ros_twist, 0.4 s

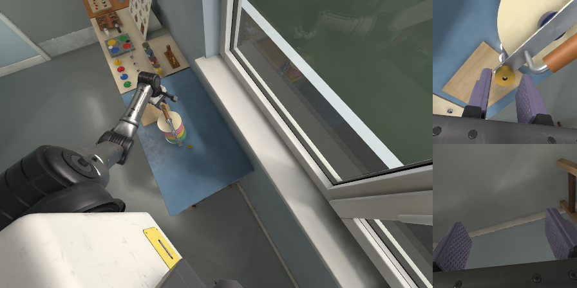R -288 -111 166, 0 0 -100, 42 91 0, 94. L 353 623 223, 0 0 -100, -96 -27 0, 33. Base. Head 46 69. Camera 199 40 1001, 25 26 -93, 72 -69 0

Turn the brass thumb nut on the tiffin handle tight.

right_twist: {linear: {x: 0.000, y: 0.000, z: 0.000}, angular: {x: 0.00, y: 0.00, z: 0.00}}
right_gripper: {position: 0.094}
left_twist: {linear: {x: 0.000, y: -0.001, z: -0.024}, angular: {x: 0.01, y: 0.01, z: 1.68}}
left_gripper: {position: 0.033}
cmd_vel: {linear: {x: 0.000, y: 0.000}, angular: {z: 0.000}}
head: {pan: 0.00, tilt: 0.00}
